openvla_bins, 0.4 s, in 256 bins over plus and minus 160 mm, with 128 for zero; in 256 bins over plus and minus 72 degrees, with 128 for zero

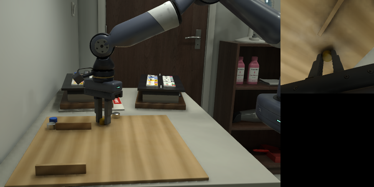R -113 78 883, -2 97 23, -85 -14 52, 23. Base. Camera 308, 2 -97 -23

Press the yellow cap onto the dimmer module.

128 118 125 128 128 128 29 128 128 128
